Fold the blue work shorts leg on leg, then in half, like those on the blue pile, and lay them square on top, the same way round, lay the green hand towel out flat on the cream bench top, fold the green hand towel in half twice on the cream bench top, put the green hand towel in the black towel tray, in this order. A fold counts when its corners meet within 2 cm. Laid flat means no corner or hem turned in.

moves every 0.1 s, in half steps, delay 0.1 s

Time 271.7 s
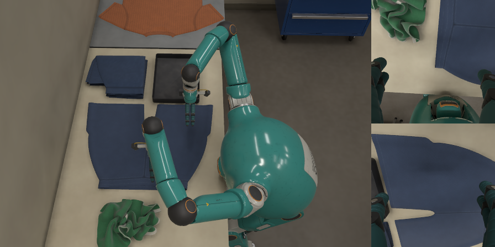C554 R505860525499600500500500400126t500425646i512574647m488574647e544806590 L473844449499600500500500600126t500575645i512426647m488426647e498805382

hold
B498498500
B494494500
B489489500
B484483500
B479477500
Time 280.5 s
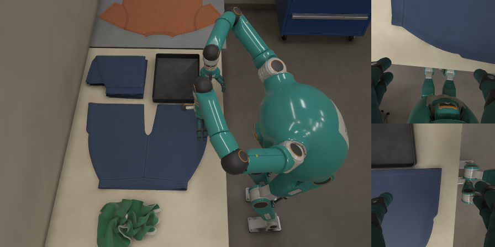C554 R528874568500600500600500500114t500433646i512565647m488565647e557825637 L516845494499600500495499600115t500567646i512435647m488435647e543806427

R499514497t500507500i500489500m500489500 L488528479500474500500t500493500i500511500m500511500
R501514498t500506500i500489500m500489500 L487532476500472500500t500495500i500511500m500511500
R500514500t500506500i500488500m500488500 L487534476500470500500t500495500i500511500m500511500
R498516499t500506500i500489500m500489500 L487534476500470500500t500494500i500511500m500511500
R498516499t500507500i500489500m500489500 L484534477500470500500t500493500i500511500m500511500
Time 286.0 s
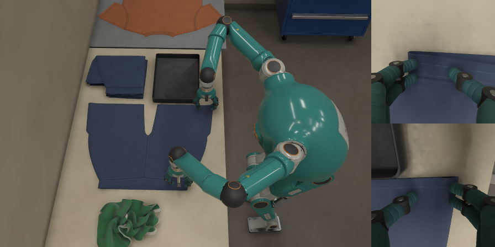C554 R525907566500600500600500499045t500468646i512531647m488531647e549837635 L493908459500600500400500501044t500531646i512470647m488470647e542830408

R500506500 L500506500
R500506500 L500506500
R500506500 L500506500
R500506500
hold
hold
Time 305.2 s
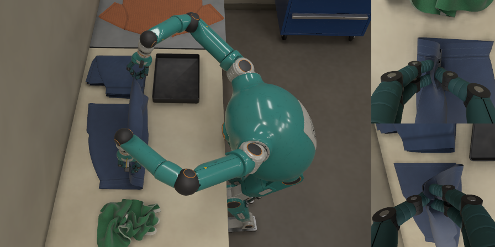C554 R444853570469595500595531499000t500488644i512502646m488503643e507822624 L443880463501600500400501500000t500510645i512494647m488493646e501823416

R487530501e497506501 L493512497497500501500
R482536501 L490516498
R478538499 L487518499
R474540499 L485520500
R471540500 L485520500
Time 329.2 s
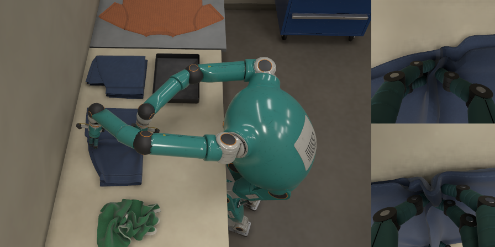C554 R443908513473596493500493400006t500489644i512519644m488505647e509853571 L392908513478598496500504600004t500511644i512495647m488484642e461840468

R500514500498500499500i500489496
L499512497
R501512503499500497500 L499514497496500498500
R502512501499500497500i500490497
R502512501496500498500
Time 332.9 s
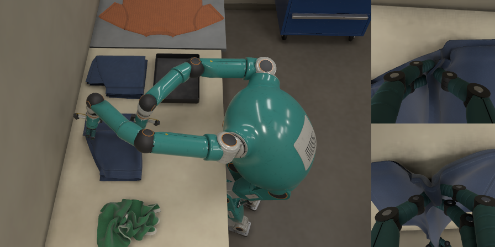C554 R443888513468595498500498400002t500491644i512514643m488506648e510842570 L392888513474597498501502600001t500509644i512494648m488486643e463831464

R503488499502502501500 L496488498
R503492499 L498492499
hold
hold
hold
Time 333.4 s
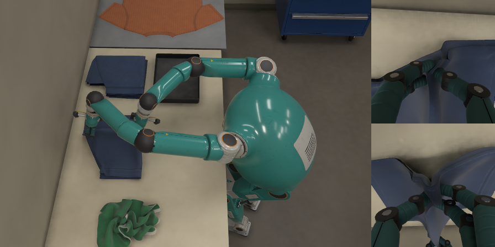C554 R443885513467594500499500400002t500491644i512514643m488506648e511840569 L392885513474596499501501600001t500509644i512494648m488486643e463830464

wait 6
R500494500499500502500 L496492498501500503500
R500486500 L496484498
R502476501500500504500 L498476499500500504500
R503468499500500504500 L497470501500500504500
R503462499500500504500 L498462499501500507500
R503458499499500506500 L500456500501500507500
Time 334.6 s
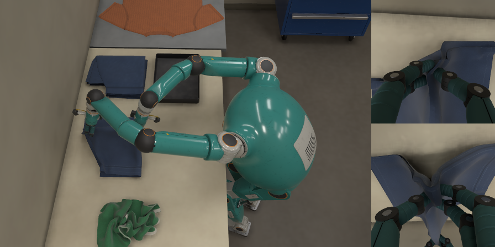C554 R443881513464593500500500400002t500491644i512514643m488506648e511837570 L392881513471596500501501600001t500509644i512494648m488486643e464828463

R502456501501500507500 L500454500501500507500
R502454501501500507500 L498454499501500507500
R500454500499500506500 L498452499500500509500
R500454500499500506500 L498454499500500509500e509474500
R500454500500500509500 L498454499501498507500
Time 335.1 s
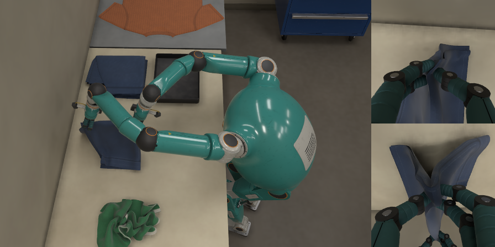C554 R443869513459591500500500400002t500491644i512514643m488506648e512831570 L392869513465594500501500600001t500509644i512494648m488486643e466823461

R500454500500500509500 L498454499501498507500
R498454499500500509500 L496454500499500508500
R496454500500500509500m500472485 L493454501499500508500
R493452501500500509500 L491456500500500509500
R493454501499500508500 L489456500500500509500
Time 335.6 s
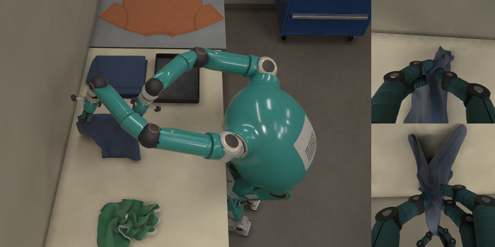C554 R442857513452588500500500400002t500491644i512514643m488506648e514825570 L392857513459591500500500600001t500508644i512494648m488486643e468818462

R494460499499500508500 L489460500499500506500
R494466499501500507500 L491466500499500506500
R496472500500500504500 L493474501
R498480499500500504500 L496480500500500504500
R498488499
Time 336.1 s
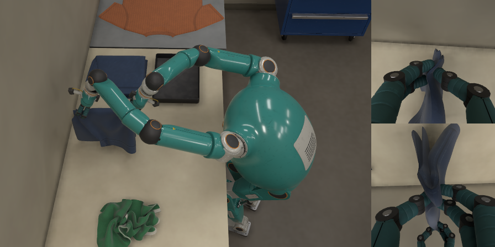C554 R440847513447585500500500400001t500491644i512514643m488506648e516821568 L389847513454589500500500600001t500508644i512494648m488486643e469815464

R500494500 L498496499
hold
hold
hold
hold
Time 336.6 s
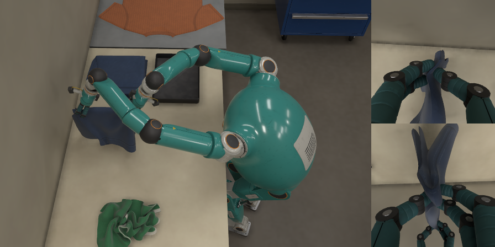C554 R440846513446584500500500400001t500491644i512514643m488506648e516820568 L389846513453588500500500600001t500508644i512494648m488486643e469815464

hold
hold
hold
hold
hold
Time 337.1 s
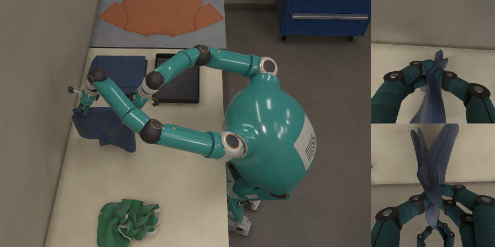C554 R440846513446584500500500400001t500491644i512514643m488506648e516820568 L389846513453588500500500600001t500508644i512494648m488486643e469815464

hold
hold
hold
hold
hold
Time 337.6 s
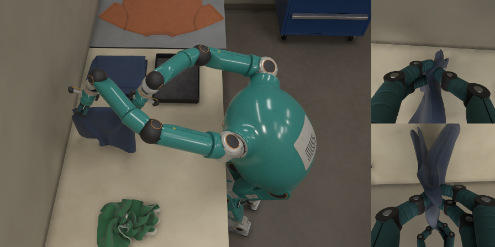C554 R440846513446584500500500400001t500491644i512514643m488506648e516820568 L389846513453588500500500600001t500508644i512494648m488486643e469815464

hold
hold
hold
hold
hold
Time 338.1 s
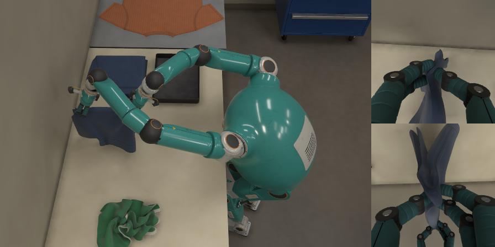C554 R440846513446584500500500400001t500491644i512514643m488506648e516820568 L389846513453588500500500600001t500508644i512494648m488486643e469815464

hold
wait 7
L498498499502498501500
L497498501504494502500
R501496503 L497496501507490503500
R501494503 L499496502507486503500
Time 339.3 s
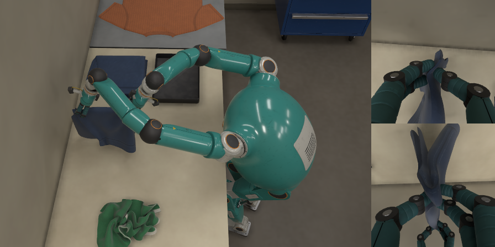C554 R440846513446584500500500400001t500491644i512514643m488506648e516820568 L389846513453588500498499600001t500508644i512494648m488486643e469815464

R501494503 L499494502510484502500
R501494503 L499494502512482503500
R501492503 L499494502512480503500
R501492503 L499494502511480505500
R501494503 L500492504511480505500
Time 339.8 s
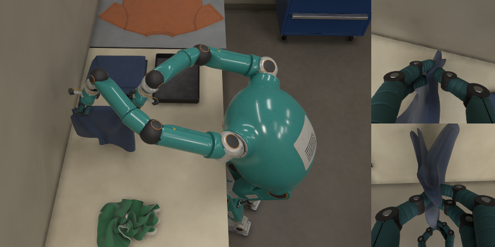C554 R439845514446584500500500400001t500491644i512514643m488506648e517820568 L389845514451587501483489598001t500508644i512494648m488486643e470814464

R501494503 L499492502512480503500
R501492503 L499494502512480503500
R501492503 L499494502511480505500
R501494503 L500494504511480505500
R501494503 L500494504512482503500
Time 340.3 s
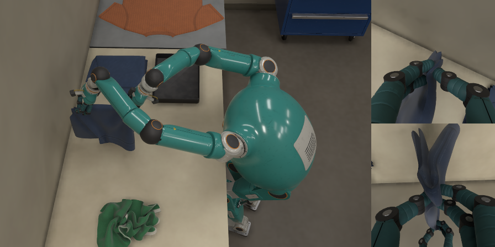C554 R439844514446584500500500400001t500491644i512514643m488506648e517819568 L389843514448585500466479592001t500507644i512494649m488485643e470814463

R501494503 L499494502512484503500
L499494502509484504500
R502496501 L499496502507488503500
R502496501 L499498502505492502500
hold
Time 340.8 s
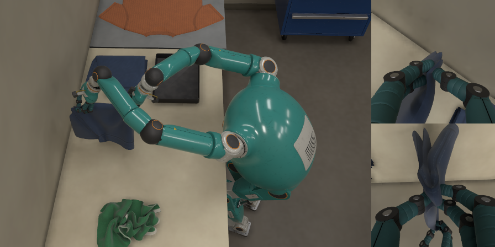C554 R439844515445584500500500400001t500491644i512514643m488506648e517819569 L389842515446584500454470584001t500507644i512494649m488485643e470813463

hold
hold
hold
hold
hold
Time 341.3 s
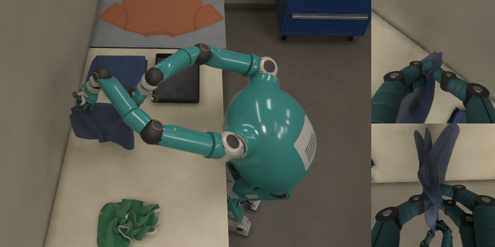C554 R439843515445584500500500400001t500491644i512514643m488506648e517819569 L389842515445584500453469582001t500507644i512494649m488485643e470813463

hold
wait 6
R500500500 L496502500
R496504498 L493508501
R492508499499502502500 L491514500
R492512499 L489518500
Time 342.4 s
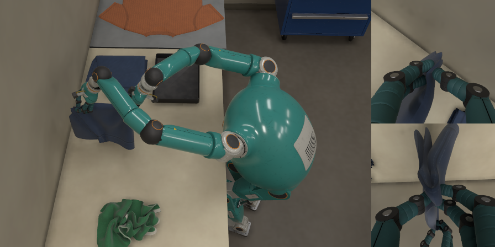C554 R439844515445584500500500400001t500491644i512514643m488506648e517819568 L389843515445584500453469582001t500507644i512494649m488485643e470814463

R492516499 L489524500501498503500
R492520499 L488528501e499504497
R494524499499500502500 L491530500501500503500
R498524499 L497530503500500504500
R504524502498500499500 L501532503499498502500
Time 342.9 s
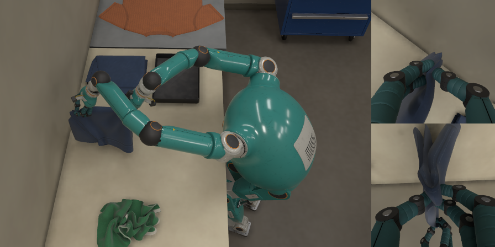C554 R436849515445583501499500400001t500491644i512514643m488506648e515822569 L386848515444583500453468582001t500507644i512494649m488485643e469816462

R509524504500500496500 L505528502
R516522509500500496500 L513524506502500496500
R522520510501500494500 L518520508500500496500
R523516513501500494500 L521518512500500496500
R522514514499500493500 L522516514500500496500
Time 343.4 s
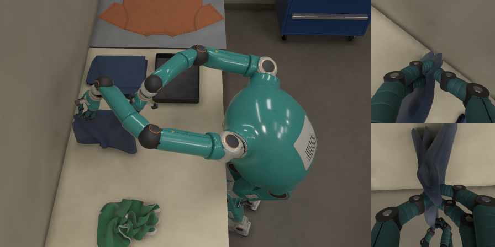C554 R439856516447585500499500400001t500491644i512514643m488506648e514825573 L389856517445584500452468582001t500507644i512494649m488485643e469817460

R523512517499500493500 L521514516
R522510519501500494500 L520514520500500496500
R517512521501500494500 L513514524
R511514525501500494500 L508516526499500497500
R506516527501500494500 L504518526
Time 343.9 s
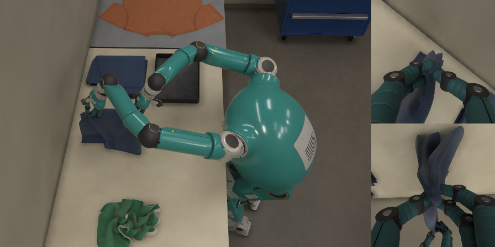C554 R444860521452588500499500400001t500491644i512514643m488506648e514826581 L394860522448586500451470582000t500507644i512494649m488485643e468818462

R504516526 L501518527499502497500
R505518524500500496500 L501518527
R502518525500502496500 L502518525500502500500
R502518525500500496500 L500518524500502500500
R501516527500500496500 L499518526498502499500
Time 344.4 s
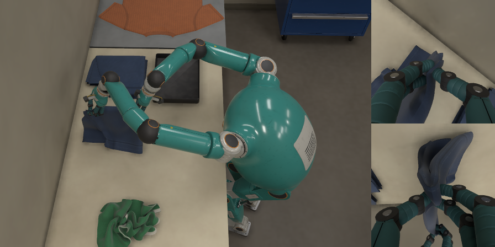C554 R445865528456590500499500400001t500491644i512514643m488506648e514829587 L395865529450586500452472583000t500507644i512494649m488485643e467819468

R501516527500500496500 L499518526498502499500
R502518525500500496500 L499518526498502499500
R502518525500500496500 L499518526497502501500
R501518527500500496500 L499518526499504502500
R499518526 L497518525
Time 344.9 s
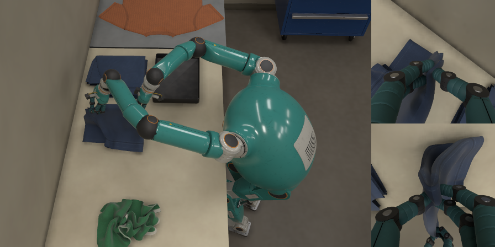C554 R445870535459591500499499400001t500491644i512514643m488506648e514832593 L395870536450587500454474585001t500507644i512494649m488485643e466822474

R498518523502500496500 L497518525498502499500
R498518523 L497520525497504501500
R498518528499500497500 L496520524
R497518527499500497500 L494518524497502501500
R498516523500500496500 L496516524498504499500
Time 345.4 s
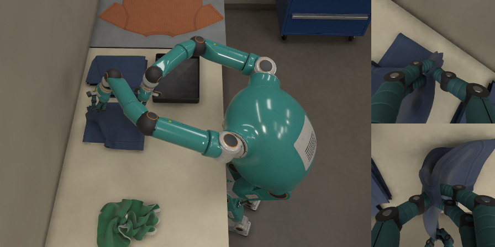C554 R445875542462592500499499400001t500491644i512514643m488506648e514835599 L395876543450587500457475587001t500507644i512494649m488485643e465825481

R498516523 L496516523
R498514519 L496514518499502502500
R498510514501500498500 L495510515
R498506510 L496506509
L498502504500500500500
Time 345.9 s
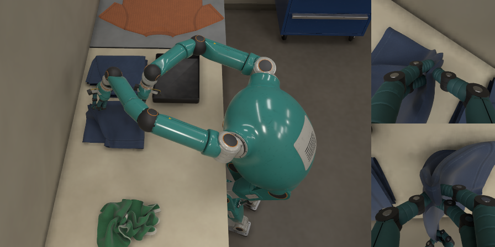C554 R444879548464593500499499400001t500491644i512514643m488506648e515838602 L394880548450587500459476588001t500507644i512494649m488485643e465828487

L499500502
R502500501
hold
hold
R498500504 L497498503
R497498507499500502500 L495498506499502502500
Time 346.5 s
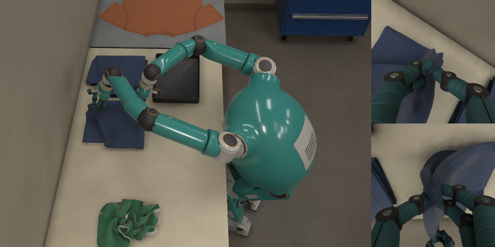C554 R444879549464593500499499400001t500491644i512514643m488506648e515838602 L394880549450587500459477588001t500507644i512494649m488485643e465828488

R495498511500500504500 L493496510
R495496515500500504500 L492494514498502504500
R494494519500500504500 L490494517498502504500
R490494522501500507500 L488494521498502504500
R490494522500500509500 L488492521498502504500
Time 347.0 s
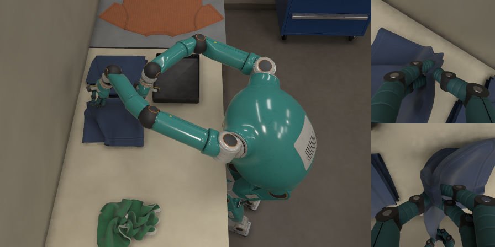C554 R442879551461592500499499400001t500491644i512514643m488506648e516838605 L392879552449586500461477589001t500507644i512494649m488485643e466829492

R490494522501500507500 L488492521500504504500
R491494520501500507500 L489494519500504504500
R492496518 L491496516498502504500
R494496513500500504500 L494496513
R496496509 L496496509498500504500
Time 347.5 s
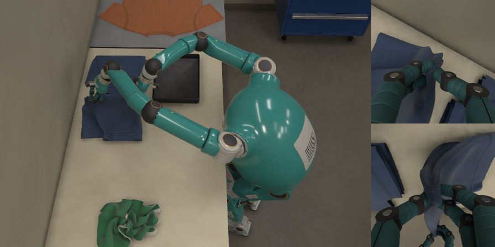C554 R439877558455589500500500400001t500491644i512514643m488506648e518839609 L389877558446584501464477591001t500507644i512494649m488485643e468832500

hold
L497498501
hold
hold
hold
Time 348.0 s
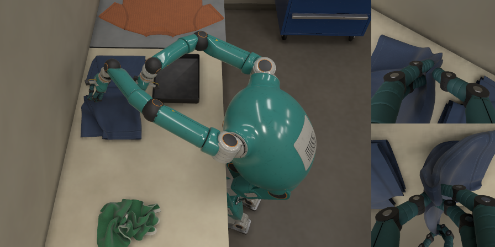C554 R439877559454589500500500400001t500491644i512514643m488506648e518839610 L389877559445584500465477591001t500507644i512494649m488485643e469832502

hold
B501497500
B503493500
B506487500
B508482500
B510478500
B511474500
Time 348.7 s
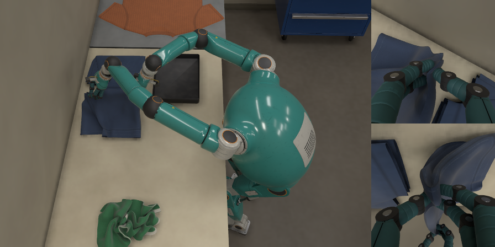C554 R439877563454589500500500400001t500491644i512514643m488506648e518839616 L389877563445584500465477591001t500507644i512494649m488485643e469832507

B512470500
B514468500
B515466500
B515465500
B515464500
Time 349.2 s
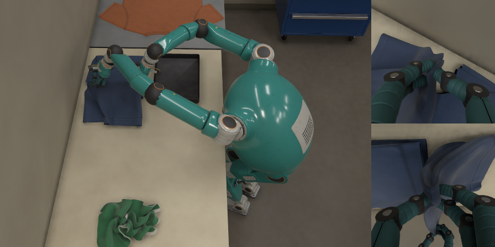C554 R439877582454589500500500400001t500491644i512514643m488506648e519839634 L389877583445584500465477591001t500507644i512494649m488485643e469832526

B515465500
B515466501
B515467501
B513470500
B511473500
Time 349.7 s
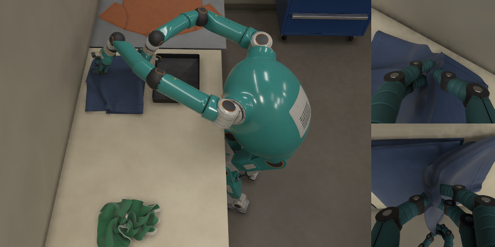C554 R440877601454589500500500400001t500491644i512514643m488506648e519839655 L390877601445584500465477591001t500507644i512494649m488485643e470832546

B510477500
B508482500
B506487500
B504491500
hold
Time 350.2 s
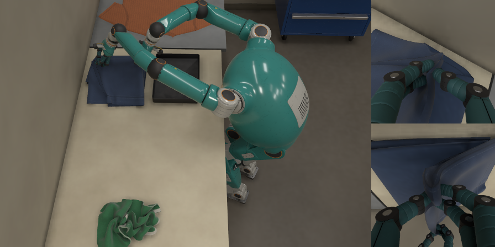C554 R440877616454589500500500400001t500491644i512514643m488506648e520839668 L390877616445584500465477591001t500507644i512494649m488485643e470832559

hold
hold
hold
hold
hold
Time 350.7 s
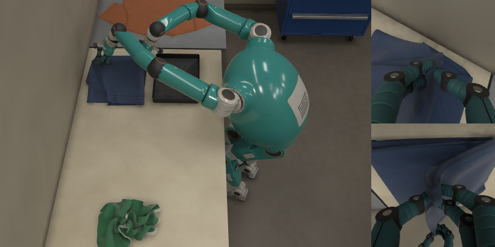C554 R440877617454589500500500400001t500491644i512514643m488506648e520839669 L390877617445584500465477591001t500507644i512494649m488485643e470832560

R500500500
hold
R500500496 L500500496
R500500489 L499500488 B501498498
R499498482500498500500 L496500479500498500500 B502496496
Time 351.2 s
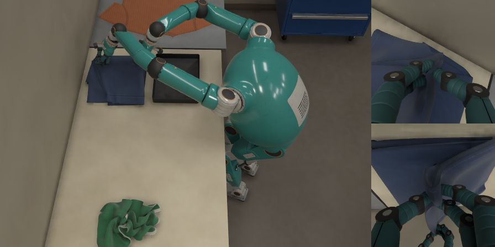C554 R440877617454589500500500400001t500491644i512514643m488506648e520839668 L391877617445584500465477591001t500507644i512494649m488485643e470832560

R496498479 L496500474 B502494495
R495500472500498500500 L495500467500498500500 B503493493
R496498465500496500500 L495498458500496500500 B504491492
R495498458500496500500 L493500453500496500500 B504490491
R494498455500496500500 L493502448500496500500 B505489490
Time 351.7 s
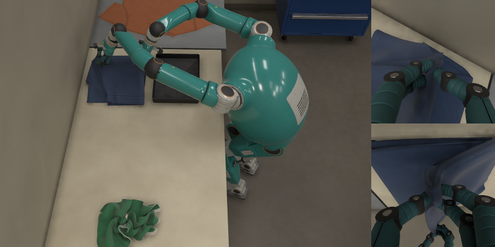C554 R440877617454589500500500400001t500491644i512514643m488506648e520839668 L391877616445584500465477591001t500507644i512494649m488485643e468830557

R494500449500496500500 L493500442500496500500 B505488489
R493500447500496500500 L490500439500494500500 B505487488
R492500444500494500500 L492500435500494500500 B506486487
R493498442500494500500 L491498432500494500500 B506486487
R491498441499496502500 L489500431500494500500 B506485487
